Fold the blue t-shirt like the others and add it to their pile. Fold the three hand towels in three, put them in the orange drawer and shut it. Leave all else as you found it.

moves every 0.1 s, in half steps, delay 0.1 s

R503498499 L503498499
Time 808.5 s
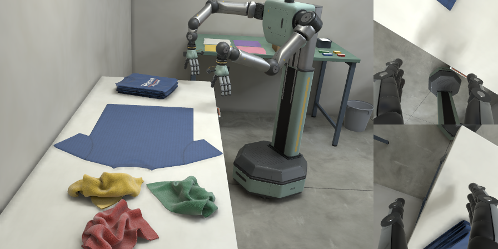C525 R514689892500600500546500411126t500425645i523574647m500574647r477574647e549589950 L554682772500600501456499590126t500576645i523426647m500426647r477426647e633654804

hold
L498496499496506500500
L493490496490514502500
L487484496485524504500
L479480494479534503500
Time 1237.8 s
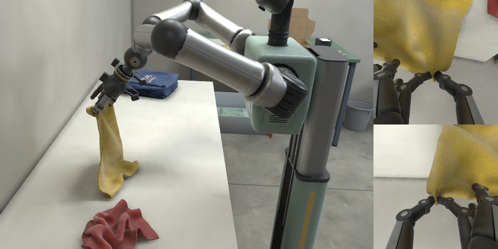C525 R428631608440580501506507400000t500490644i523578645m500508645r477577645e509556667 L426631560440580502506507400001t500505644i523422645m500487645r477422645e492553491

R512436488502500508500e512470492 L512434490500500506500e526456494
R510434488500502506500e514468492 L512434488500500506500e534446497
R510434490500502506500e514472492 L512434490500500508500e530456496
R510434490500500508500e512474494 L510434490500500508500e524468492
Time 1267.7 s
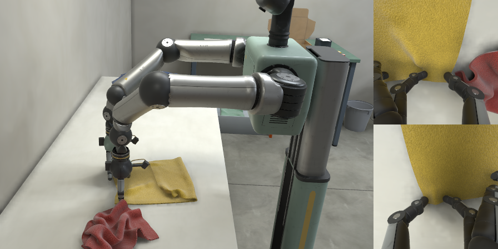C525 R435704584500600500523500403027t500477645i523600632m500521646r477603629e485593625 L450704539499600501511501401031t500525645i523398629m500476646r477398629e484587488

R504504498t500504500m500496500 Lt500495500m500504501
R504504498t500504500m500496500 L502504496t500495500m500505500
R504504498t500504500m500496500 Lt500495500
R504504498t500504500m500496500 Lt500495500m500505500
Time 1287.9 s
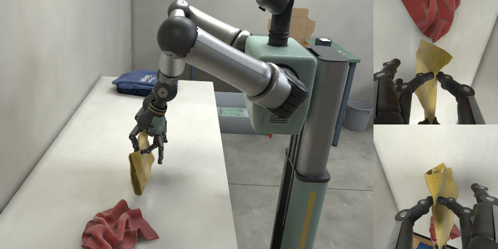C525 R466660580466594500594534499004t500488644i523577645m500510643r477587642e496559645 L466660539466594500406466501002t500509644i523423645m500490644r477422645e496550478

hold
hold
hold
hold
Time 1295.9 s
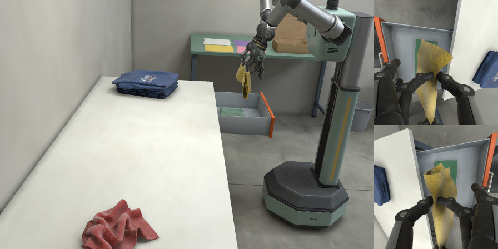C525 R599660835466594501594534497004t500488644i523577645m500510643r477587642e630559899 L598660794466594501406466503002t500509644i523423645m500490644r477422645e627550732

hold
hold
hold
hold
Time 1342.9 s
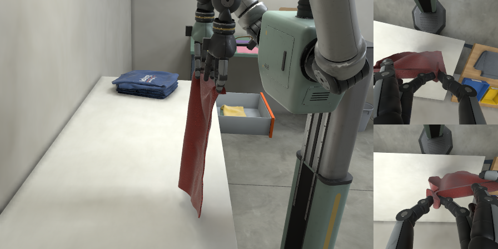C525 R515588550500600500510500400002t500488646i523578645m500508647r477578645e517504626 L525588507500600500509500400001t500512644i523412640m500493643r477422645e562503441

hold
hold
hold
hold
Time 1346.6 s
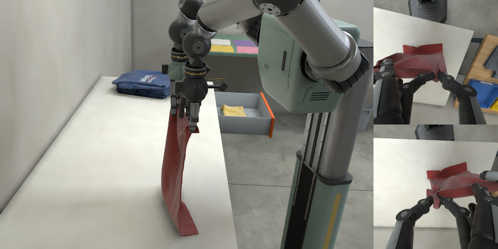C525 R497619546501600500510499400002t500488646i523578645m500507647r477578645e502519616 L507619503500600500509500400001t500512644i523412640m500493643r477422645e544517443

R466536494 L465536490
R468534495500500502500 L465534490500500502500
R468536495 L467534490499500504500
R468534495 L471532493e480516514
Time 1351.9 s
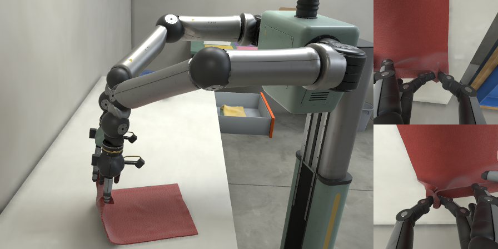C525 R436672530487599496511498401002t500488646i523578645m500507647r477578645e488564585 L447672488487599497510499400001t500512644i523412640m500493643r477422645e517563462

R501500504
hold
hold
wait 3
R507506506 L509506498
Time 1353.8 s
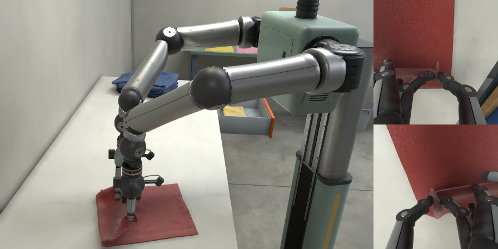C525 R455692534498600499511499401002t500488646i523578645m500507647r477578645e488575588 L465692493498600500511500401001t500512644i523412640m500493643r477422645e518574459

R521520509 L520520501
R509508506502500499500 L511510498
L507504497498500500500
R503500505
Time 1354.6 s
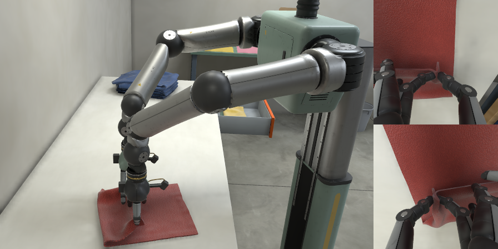C525 R458695535500600499511499401002t500488646i523578645m500507647r477578645e488578588 L469695494500600501510501401001t500512644i523412640m500493643r477422645e518576460

R512516503 L510518500
R514520501 L512520503
R513522499 L511522507
R513520497m500460472 L508520508
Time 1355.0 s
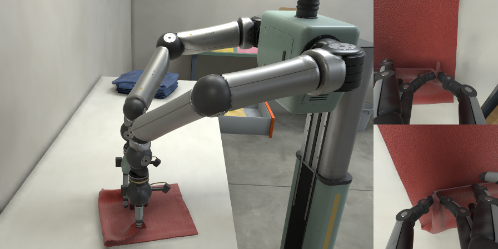C525 R460699535500600500510500401002t500488646i523578645m500507647r477578645e489580588 L470699495500600500510500401001t500512644i523412640m500493643r477422645e518579460

R513518495 L508518510
R510514494 L506514510
hold
hold
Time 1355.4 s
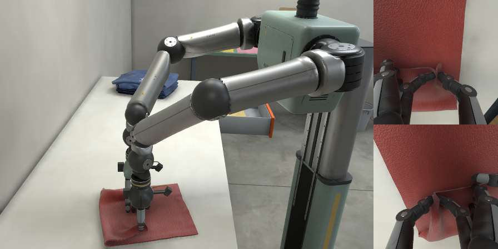C525 R462703534500600500511500401002t500488646i523578645m500507647r477578645e490583586 L471703496500600500510500401001t500512644i523412640m500493643r477422645e518582462

L502498500
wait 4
L502498499
hold
hold
hold
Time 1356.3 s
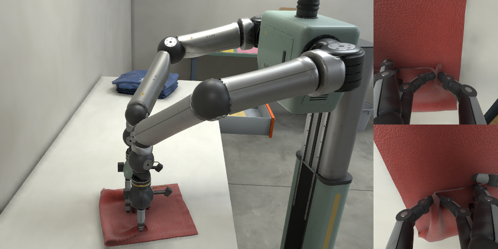C525 R462703534500600500511500401002t500488646i523578645m500507647r477578645e490583586 L471703496500600500510500401001t500512644i523412640m500493643r477422645e518582462

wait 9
R503500505t500527484i500501499m500461473r500501499 L502498499t500478487i500499499m500530482r500499500
R500500508t500515491i500509496m500477485r500509495 L503498497t500489493i500496497m500516491r500492496
R500500510500498500500t500495498i500519489m500503497r500514492 L503498495500498500500t500506499i500493495m500494501r500486492
R500500510t500484499i500519488m500519499r500519489 L503500495t500516501i500485488m500481503r500483490
R500500510t500482500i500516488m500521500r500516489 L503500495t500517501m500477504r500484489
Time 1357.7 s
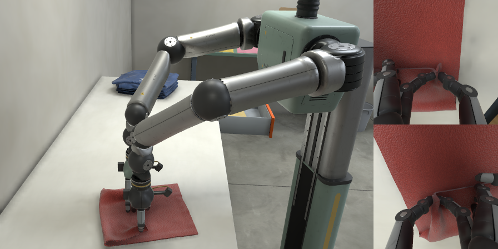C525 R462703535500600500511500401006t500486644i523590639m500510646r477587640e489583587 L472703495500600500511500401005t500514643i523409639m500492643r477413640e519582461

R500498510t500484500i500510492m500521501r500512491 L503498495i500491492r500488490
R500498510t500493500m500516500e499496498 L505498495t500507501i500493494m500492501r500494495
R500498508500498500500t500498500m500511500 L505498497500498500500i500497498m500499500
R500498508t500501500m500504500 L503498497
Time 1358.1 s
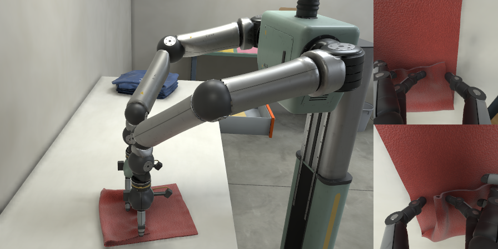C525 R461703538500600500512500401043t500471645i523602629m500531646r477600632e489582588 L472703494500600500511500401039t500529645i523401632m500472647r477401633e519582460

R500498510t500508498i500498502m500487498r500501499 L503498495i500498498r500497497
R500500510t500517495i500495504m500471493r500498501 L506500493
R500500510t500525491i500494505m500460485r500495504 L505498495
R500498510500498500500t500495502i500502498m500505503r500504496 L503498495500498500500r500497497
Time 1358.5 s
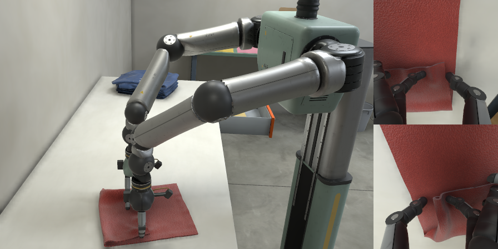C525 R461703539500600500512500401029t500476643i523601631m500522644r477599632e489582589 L472703493500600500512500401039t500529645i523399630m500473646r477399631e519582459

R500498508m500519507r500507494 L503498495
R501498504t500483504m500526508r500509492
Rt500491502m500518504
Rt500497501m500512502r500503497
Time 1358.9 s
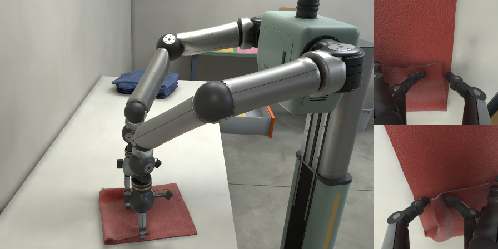C525 R461703541500600500513500401033t500474645i523602630m500525647r477600632e489582590 L472703492500600500513500401039t500529645i523398629m500473646r477400631e519582458

R502500500r500503497
Rt500501500m500504500
Rm500502500
Rm500501500
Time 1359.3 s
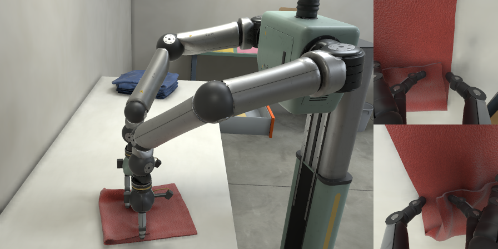C525 R460703541501600500513500401044t500471645i523603629m500533648r477600631e489582591 L472703492500600500513500401039t500529645i523398629m500473646r477400631e519582458

Rm500499500
R502502500 L502502500
R501504502m500498500 L502504500
R503504507m500497500 L502502499
R501504513m500496500 L503500497
R499504514m500495500e504516511 L503500495
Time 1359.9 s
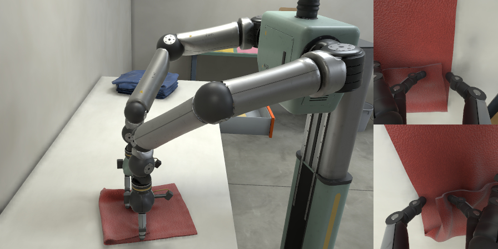C525 R461703541500600499513499401043t500471645i523603629m500532647r477600631e489582591 L472704492500600500513500401039t500529645i523398629m500473646r477400631e519583458

R498502516e502518511 L503500495
R498502516m500495500 L503500495
R499502514 L503498495
Rm500495499
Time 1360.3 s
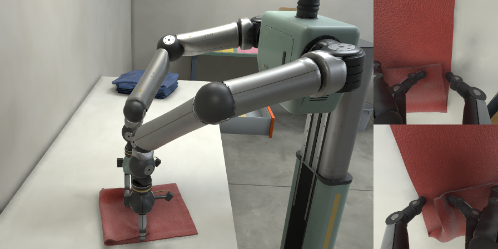C525 R460703543501600499513499401041t500471645i523603629m500529647r477600631e488583594 L473704491500600500513500401039t500529645i523398629m500472646r477400631e520582457

hold
Rm500494499
Rm500494499 Lm500502500
Rm500493499 Lm500503500
hold
Rm500493499 L502498500
R503490507m500493499 L504488501m500504500
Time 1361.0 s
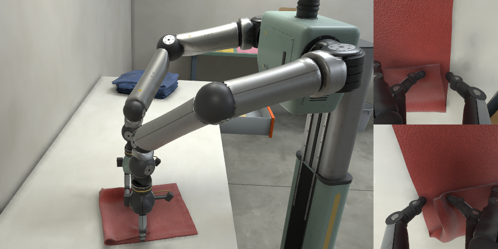C525 R460703544500600499513499401040t500471645i523603629m500529647r477601631e488583594 L473704490500600500513500401040t500529645i523398629m500472647r477400631e520582457

R503478507m500493499 L504476499e499480498
R505466505 L506464499
R511458505m500501500 L514458503m500499500
R528462511m500504501 L529462509500498500500
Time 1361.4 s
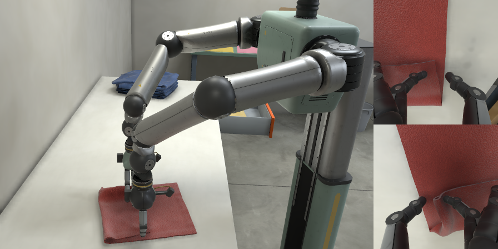C525 R460698545500600500513500401033t500471645i523603629m500522646r477601631e488580596 L474698490500600500513500401036t500529645i523398629m500475647r477400631e520578455

R544466512500502500500 L545468510
R558474517 L558476514500498500500
R563482519500502500500 L564480517500496500500
R564492517m500501500e501494523 L564490517e509492479
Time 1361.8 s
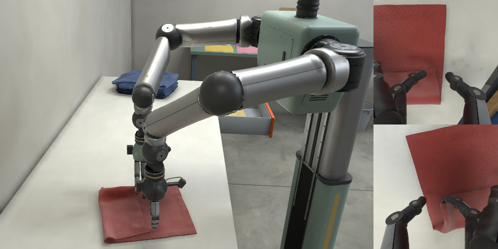C525 R470692548500600500512500401037t500471645i523603629m500526647r477601631e487575604 L483692492500600500515500401038t500529645i523398629m500474647r477400631e522573449

R560496514e501496515 L560498516e505496489
R558500515 L558502515
R558504515 L558504517
R557508513 L556508517
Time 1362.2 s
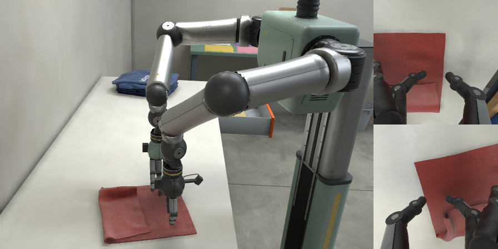C525 R483691551500600500512500401038t500471645i523603629m500527647r477601631e487574610 L496692496500600500516500401038t500529645i523398629m500473647r477400631e524572445

R551510512 L552510514
R541512508 L540510511
R530508505 L527508508
R518504504 L515504506
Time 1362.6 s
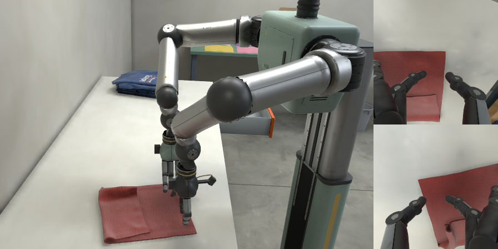C525 R493694553500600499512499401038t500471645i523603629m500527647r477601631e488577612 L506694498500600500516500401038t500529645i523398629m500473647r477400631e525575443

hold
hold
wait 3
R500500498
L502500500
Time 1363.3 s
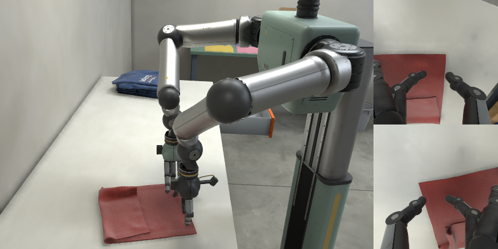C525 R494694553500600500512500401038t500471645i523603629m500527647r477601631e488578612 L507694499500600500516500401038t500529645i523398629m500473647r477400631e525576443

R500500500
hold
hold
R506496510 L492494500500500502500t500498500m500502500r500498498
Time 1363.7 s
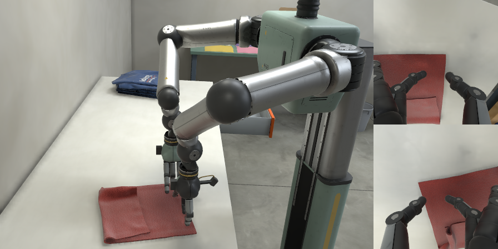C525 R493694553500600500512499401038t500471645i523603629m500527647r477601631e488578612 L507694499500600500516500401038t500529645i523398629m500473647r477400631e525576443

R511496523e501494513 L480488499t500495500m500505500
R515494534e502490525 L467482501499500504500t500493498i500501501m500511497r500499499
R517494541e504492534 L456478502499498506500t500499500i500499500m500501500r500497498
R518494545 L445476508498498508500t500499500m500501500e487482520
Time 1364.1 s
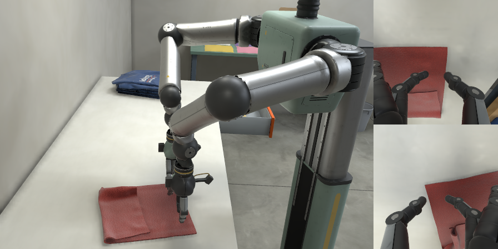C525 R496694558500600500512500401038t500471645i523603629m500527647r477601631e488577616 L501692499498600500516500401027t500525645i523398629m500480646r477400632e525574444

R520494546 L438476512498498508500t500492498i500502502m500511497r500499499e483484529
R521494544 L439480517498498508500t500499500i500501500m500499500r500498498e482490533
R519494543502500500500e512506544 L440484521498498508500r500499499
R516494537e514514544 L442490530498498510500i500498498m500493502
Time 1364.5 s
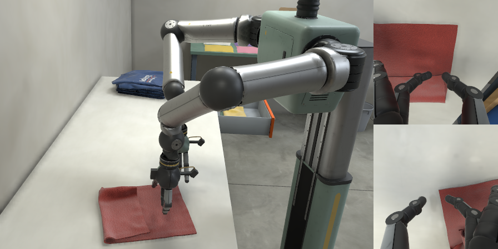C525 R499693568500600499512499401038t500471645i523603629m500527647r477601631e490575625 L488688502493600498517500402020t500522644i523400631m500483645r477398630e522571449

R514496528e512512536 L442494536498496510500i500496496
R509498514 L443496540498494510500i500496496
R503498505 L442494546498494510500
L447496551500496510500i500496496
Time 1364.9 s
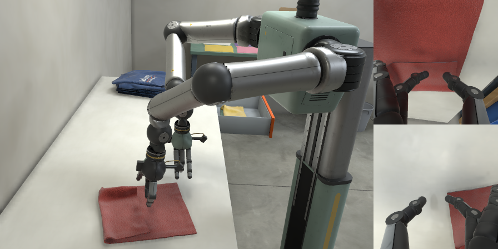C525 R502692573500600500512500401038t500471645i523603629m500527647r477601631e493577632 L475687510486599496521499402028t500524644i523401632m500478646r477398629e518572459

L454498555500496510500i500496496
L462498559498496508500i500496496
L469500563499498506500e489512573
L475504564e493514574
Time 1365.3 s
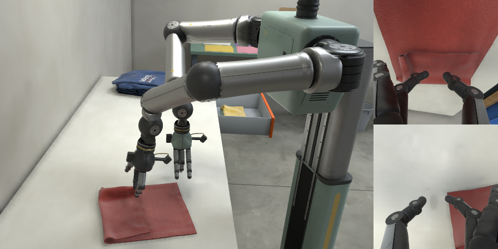C525 R501692573500600500512500401038t500471645i523603629m500527647r477601631e493577632 L465686523481598495524500403028t500524644i523401632m500478647r477398629e515575473

L478510561e497522573
L483512556i500496496
L489512549
L495508538e507528539
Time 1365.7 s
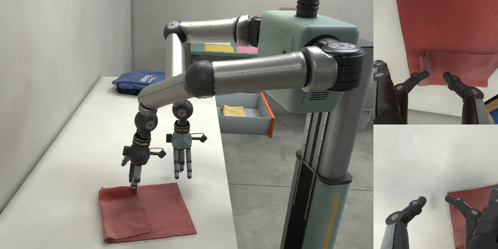C525 R501692573500600500512500401038t500471645i523603629m500527647r477601631e493577632 L460689538481598495524500403028t500524644i523402633m500478647r477398629e514580491

L500504527e506526526
L501502513i500496496
hold
hold
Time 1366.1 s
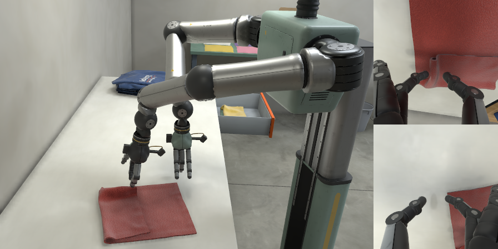C525 R501692573500600500512500401038t500471645i523603629m500527647r477601631e492577632 L459690542480598495524500403028t500524644i523402633m500478647r477398629e515583495

hold
Li500496496
hold
L503498495
hold
Li500496496
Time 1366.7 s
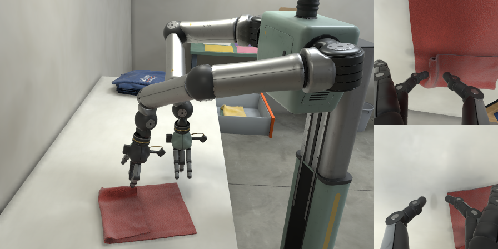C525 R501692573500600500512500401038t500471645i523603629m500527647r477601631e493577632 L459690541480598495524500403028t500524644i523402633m500478647r477398629e515583494

hold
hold
L502504500
L502512500i500496496
L504520501
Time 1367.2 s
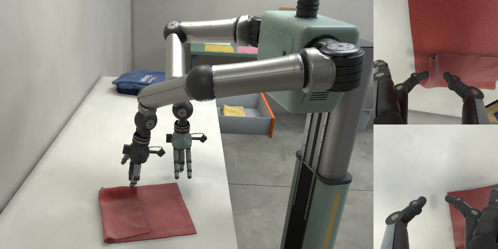C525 R501692573500600500512500401038t500471645i523603629m500527647r477601631e493577632 L459691541480598495524500403028t500524644i523402634m500478647r477398629e515583494

L504522501
L503524503e509530512
L501522502e509532512
L504520501i500496496
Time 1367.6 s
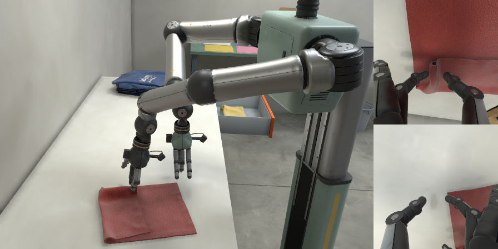C525 R501692573500600500512500401038t500471645i523603629m500527647r477601631e493577632 L459696542480598495524500403028t500524644i523403634m500478647r477398629e516587497

L504516501
hold
hold
Li500496497
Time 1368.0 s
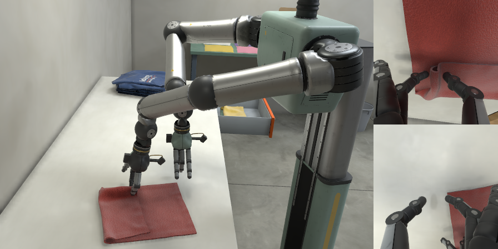C525 R501692573500600500512500401038t500471645i523603629m500527647r477601631e492577632 L459700543480598495524500403028t500524644i523403634m500478647r477398629e517591498

hold
Lt500499500i500495495m500502500
Lt500496500m500505500
hold
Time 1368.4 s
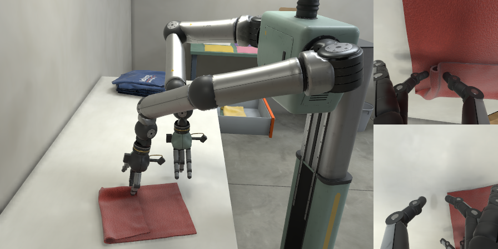C525 R501692573500600500512500401038t500471645i523603629m500527647r477601631e492577632 L459699542480598495524500403027t500523644i523401632m500479647r477398629e517591498

Lt500496500m500505500
Lt500496500m500505500
Lt500496500m500505500
Lt500496500m500505500
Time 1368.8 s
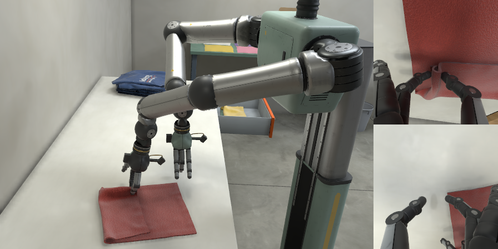C525 R501692573500600500512500401038t500471645i523603629m500527647r477601631e492577632 L459699542480598495524500403016t500519644i523402633m500485647r477398629e517591498

Lt500496501m500505500
Lt500496501m500505500
Lt500496500m500506499
Lt500494500m500506500
